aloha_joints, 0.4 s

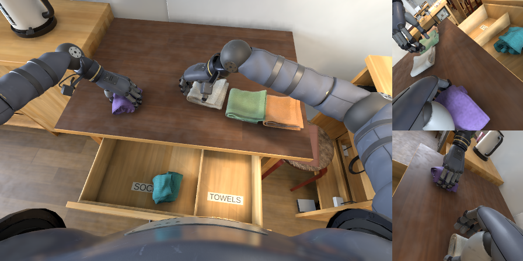R joints 59 28 -72 99 60 -59 8, 519 5 887, -1 1 -100, 53 85 0, 50, tips 15 14 125, 21 79 125, 4 79 125, -13 80 122, -28 82 109. L joints 57 47 -71 71 109 -71 -86, 534 259 814, 0 0 -100, 12 99 0, 64, tips 15 -6 125, 21 -84 125, 4 -86 125, -13 -84 122, -28 -84 109. Torso joints 704. Base. Head 0 62. Camera 114 0 1396, 47 0 -88, 0 -100 0
[0.999, 0.826, -1.233, 1.233, 1.906, -1.244, -1.500, 0.66, 0.015, -0.006, 0.125, 0.021, -0.084, 0.125, 0.004, -0.086, 0.125, -0.013, -0.084, 0.122, -0.028, -0.084, 0.109, 1.038, 0.496, -1.258, 1.726, 1.048, -1.030, 0.140, 0.52, 0.015, 0.014, 0.125, 0.021, 0.079, 0.125, 0.004, 0.079, 0.125, -0.013, 0.080, 0.122, -0.028, 0.082, 0.109, 0.704, 0.000, 0.000, 0.000, 0.000, 1.082]

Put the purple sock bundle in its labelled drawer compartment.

[1.000, 0.825, -1.235, 1.232, 1.902, -1.243, -1.499, 0.14, 0.017, -0.039, 0.119, 0.021, -0.062, 0.122, 0.004, -0.071, 0.123, -0.013, -0.074, 0.122, -0.028, -0.075, 0.109, 1.038, 0.496, -1.258, 1.726, 1.049, -1.030, 0.139, 0.53, 0.015, 0.013, 0.125, 0.021, 0.080, 0.125, 0.004, 0.079, 0.125, -0.013, 0.080, 0.122, -0.028, 0.082, 0.109, 0.704, 0.000, 0.000, 0.000, 0.000, 1.082]
